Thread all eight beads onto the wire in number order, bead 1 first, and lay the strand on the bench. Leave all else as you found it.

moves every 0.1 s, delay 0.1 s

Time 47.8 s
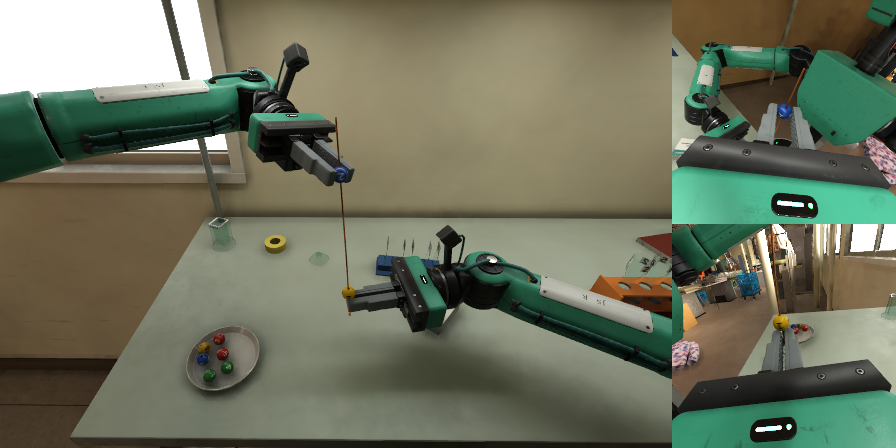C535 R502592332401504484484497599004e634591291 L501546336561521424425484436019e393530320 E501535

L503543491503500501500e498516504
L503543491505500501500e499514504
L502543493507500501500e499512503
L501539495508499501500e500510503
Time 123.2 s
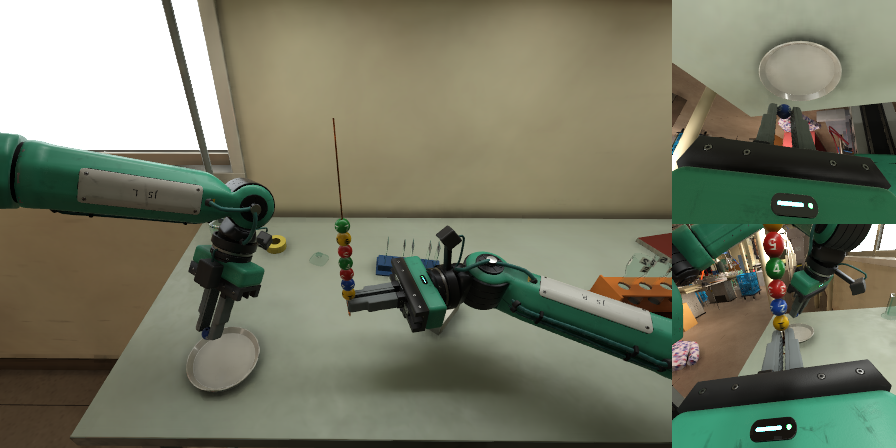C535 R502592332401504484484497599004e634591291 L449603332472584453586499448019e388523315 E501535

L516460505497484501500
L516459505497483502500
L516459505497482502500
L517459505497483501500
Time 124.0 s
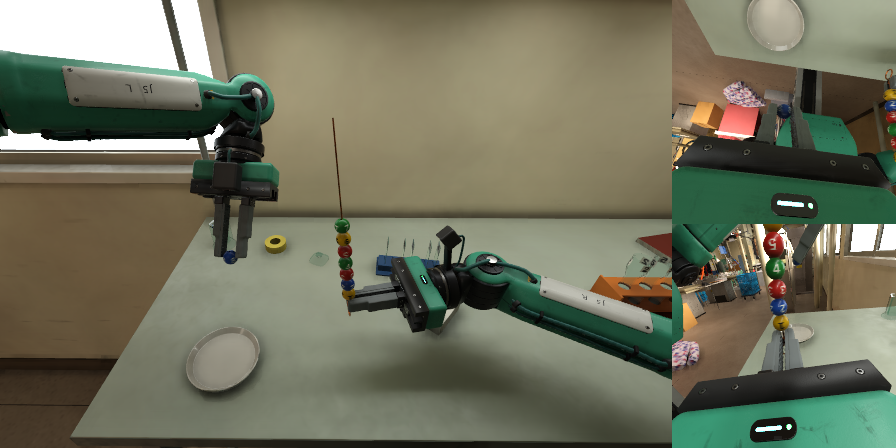C535 R502592332401504484484497599004e634591291 L464567337498578437600500498019e394510311 E501535

L516459506497483502500
L517458506497483502500
L517459506497483501500e512486495
L517459506497482501500
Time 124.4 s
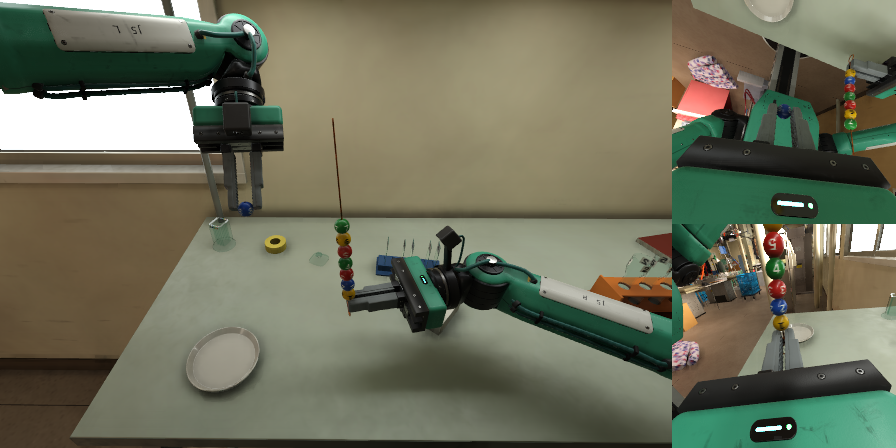C535 R502592332401504484484497599004e634591291 L471551340511575435598503521019e397506309 E501535

L517459506497482501500
L518459506497483501500
L519462505497483501500
L521465504497483501500
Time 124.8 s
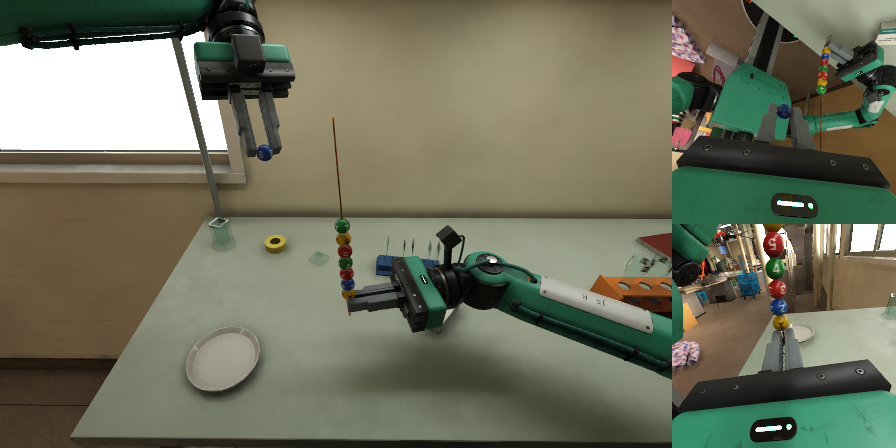C535 R502592332401504484484497599004e634591291 L480531343529572437587507549019e403498306 E501535

L524471501497483501500e513487494
L527479498497483501500e512487493
L528487495498485501500
L525493494498487500500
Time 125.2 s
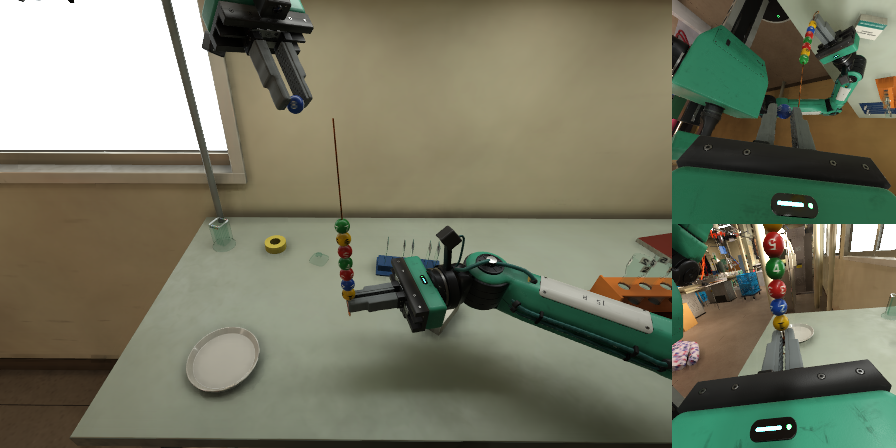C535 R502592332401504484484497599004e634591291 L489521344542570442574511567019e407493303 E501535

L518496495499491500500
L511499496499495500500
L505500497
L501499498500499500500
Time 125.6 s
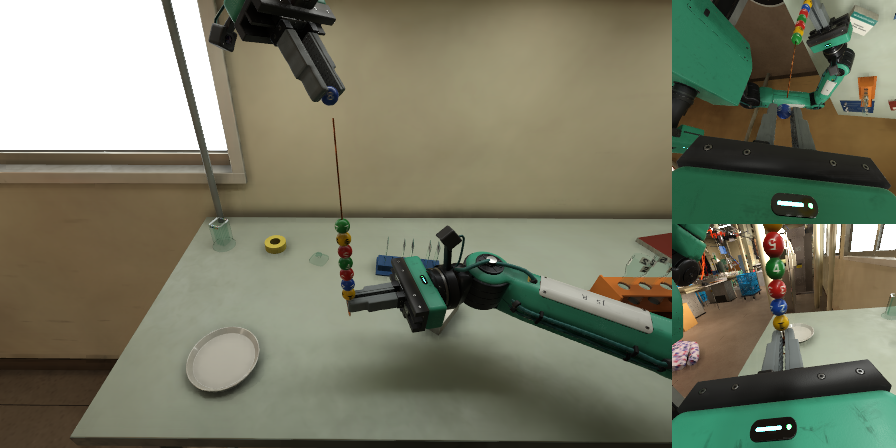C535 R502592332401504484484497599004e634591291 L498519342549569447564513576019e409491301 E501535

hold
hold
hold
hold
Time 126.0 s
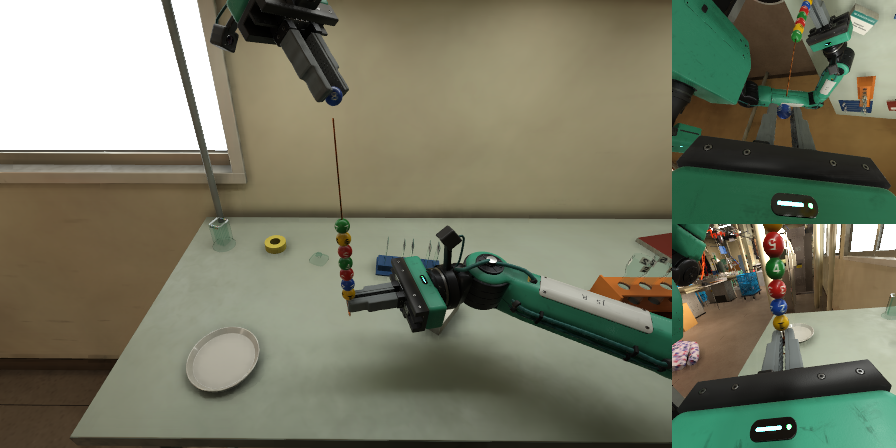C535 R502592332401504484484497599004e634591291 L498519342550569447563513577019e409490301 E501535

hold
L498500498
hold
hold
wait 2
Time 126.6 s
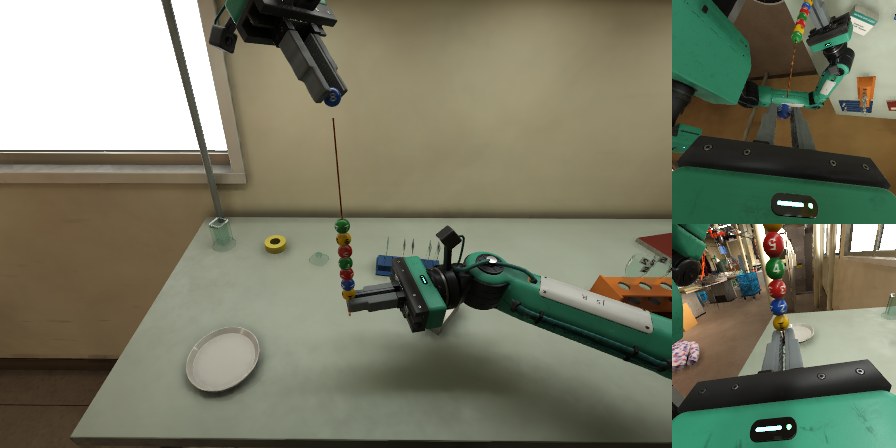C535 R502592332401504484484497599004e634591291 L498519342550569447563513577019e408490301 E501535

hold
hold
hold
L499502499501500500500
L499505500501500501500
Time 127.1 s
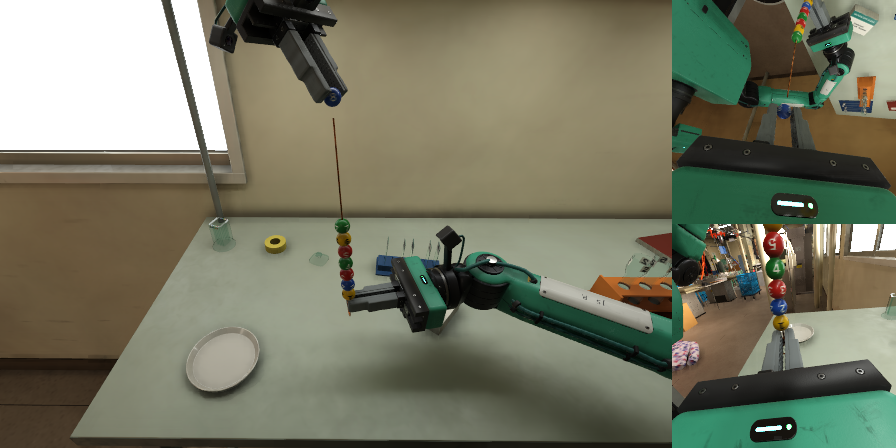C535 R502592332401504484484497599004e634591291 L498519342549569448563513577019e408490301 E501535

L499505499
L499504498
L499504498
L499504498
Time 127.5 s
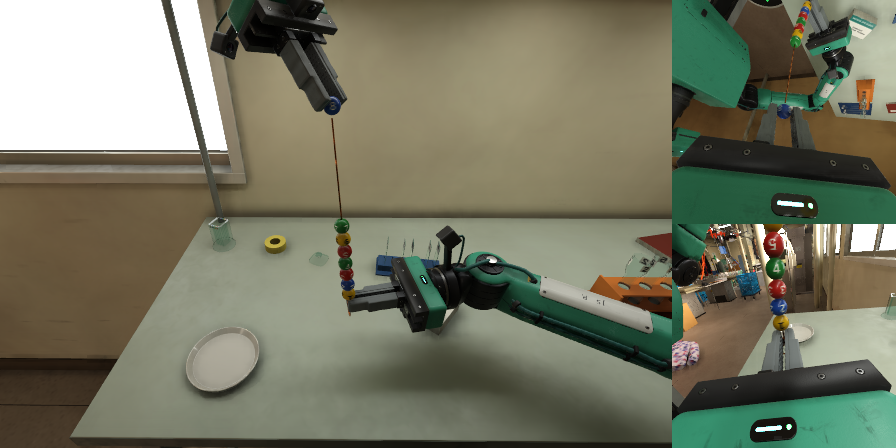C535 R502592332401504484484497599004e634591291 L498522342549570448563513577019e408491301 E501535

L500503498
L500503498
hold
hold
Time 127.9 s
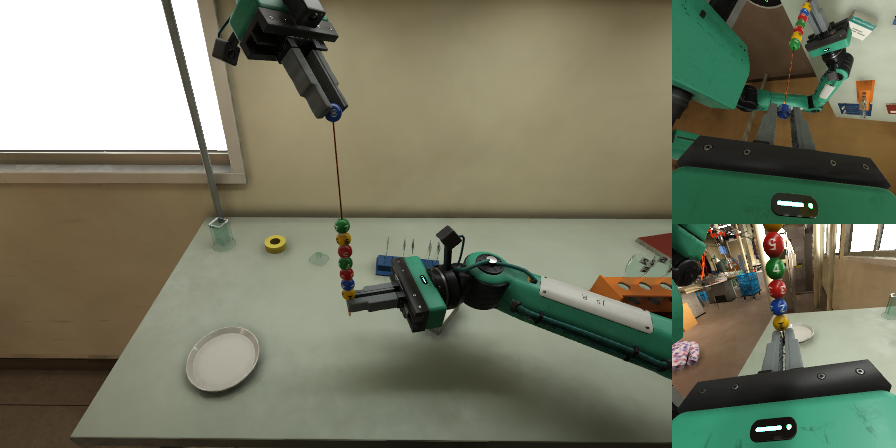C535 R502592332401504484484497599004e634591291 L498524342549570448563513577019e408491301 E501535

hold
L500507497
L501516495
L501524494499500499500e496506504
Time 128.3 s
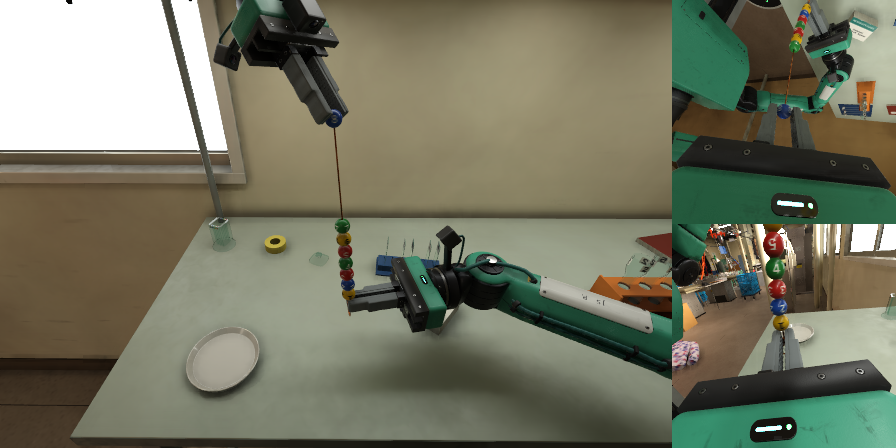C535 R502592332401504484484497599004e634591291 L499526341549570448563513577019e407491301 E501535

L501529493e495507505
L502532492e494509506
L503532491e495508505
L502526492e497506504
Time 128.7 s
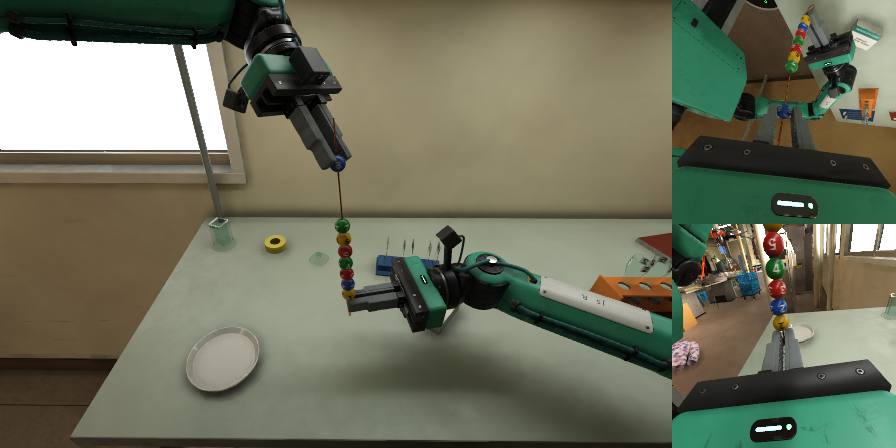C535 R502592332401504484484497599004e634591291 L500541338549569447563513576019e404494303 E501535

L501518495501500499500
L500509497
L499503498
hold
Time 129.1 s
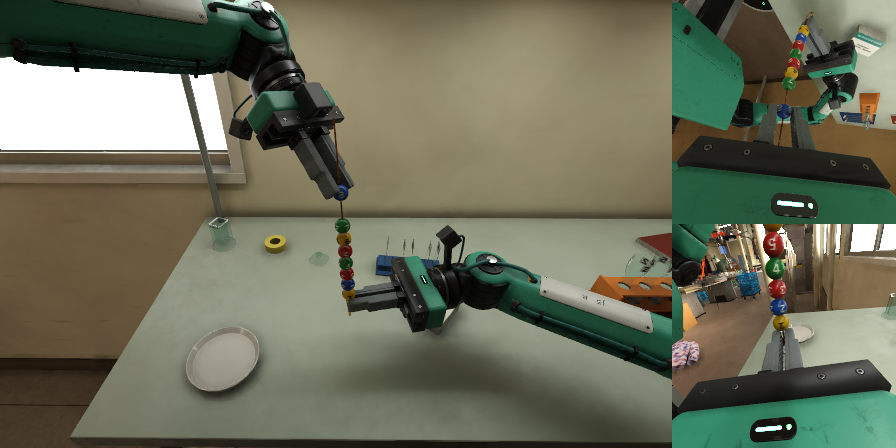C535 R502592332401504484484497599004e634591291 L500546337550569448563512577019e403496304 E501535

hold
L499499499500500501515
hold
hold
hold
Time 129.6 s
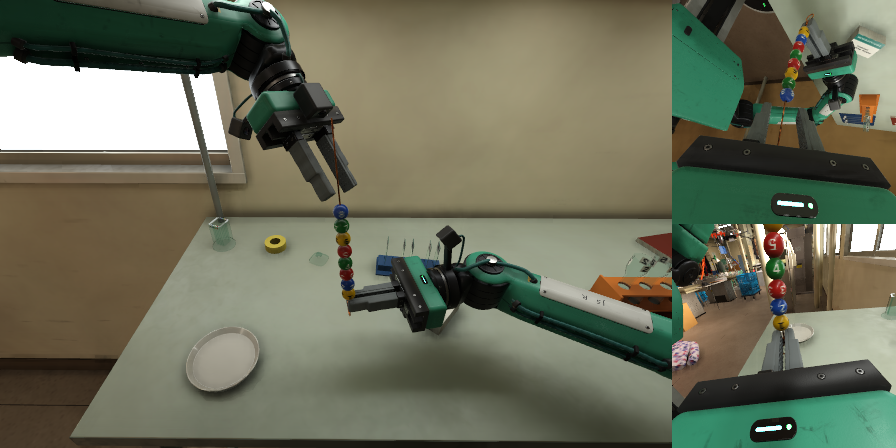C535 R502592332401504484484497599004e634591291 L500546337549570448563513577034e403496304 E501535

L499497500
L493490505
L486482511
L479473514
